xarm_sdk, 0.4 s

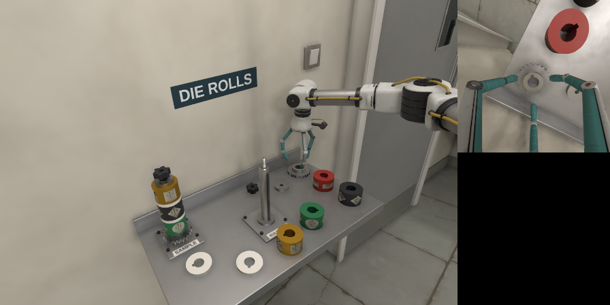R 738 -385 862, 5 1 -100, -1 100 1, 82, tips 0 -48 200, 41 24 200, -41 24 200. Base. Camera 67 322 1444, 76 -43 -48, -54 -84 -10
arm.set_servo_cartesian([738.2, -385.2, 862.2, 179.6, 2.7, -179.7])
arm.set_gripper_position(399)
arm.move_thumb(0.0, -47.8, 199.6)
arm.move_index(40.9, 23.6, 199.7)
arm.move_middle(-40.9, 23.6, 199.7)
base.move(0.0, 0.0, 0.0)

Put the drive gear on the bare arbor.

arm.set_servo_cartesian([739.4, -386.2, 854.0, 179.8, 3.1, -179.7])
arm.set_gripper_position(397)
arm.move_thumb(0.0, -47.6, 199.6)
arm.move_index(40.7, 23.6, 199.7)
arm.move_middle(-40.7, 23.6, 199.7)
base.move(0.1, 0.2, 0.0)
